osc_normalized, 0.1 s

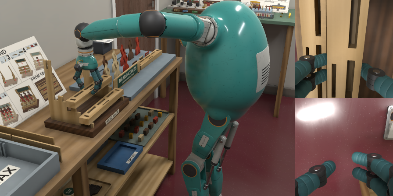R 15 -390 491, 1 -2 -100, 0 100 -2, 21, tips 0 -20 146, 12 18 146, -12 18 146. L 325 564 989, -1 1 -100, 98 18 0, 36, tips 0 27 145, 12 -26 147, -12 -26 146. Base. Camera -600 1567 1586, 49 -76 -43, -84 -54 -1

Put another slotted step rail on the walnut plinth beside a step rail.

[0.000, 0.000, 0.000, 0.000, 0.000, 0.000, 0.66, 0.000, 0.000, 0.000, 0.000, 0.000, 0.000, 0.000, 0.000, 0.000, -0.003, 0.000, -0.006, 0.000, 0.000, 0.000, 0.66, 0.000, 0.000, 0.000, 0.000, 0.000, 0.000, 0.000, 0.000, 0.000, 0.000, 0.000, 0.000]
